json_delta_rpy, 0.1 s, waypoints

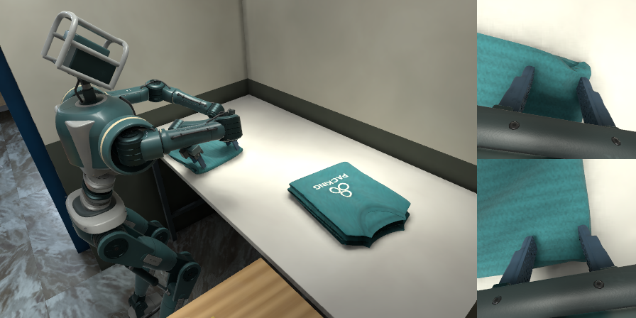R 371 -21 837, 33 4 -94, 7 -100 -1, 53. L 568 -8 837, 34 2 -94, 5 -100 -1, 55. Base. Camera -229 -1160 1640, 49 69 -53, 78 -62 -9

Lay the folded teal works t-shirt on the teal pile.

{"right": {"position": {"x": 1.0, "y": 0.0, "z": -6.2}, "rotation": {"roll": -0.1, "pitch": 0.3, "yaw": -0.1}}, "left": {"position": {"x": 0.0, "y": 0.1, "z": -7.0}, "rotation": {"roll": 0.1, "pitch": 0.3, "yaw": 0.4}}, "base": {"forward": 0.2, "left": 0.0, "turn_left": 0.0}}
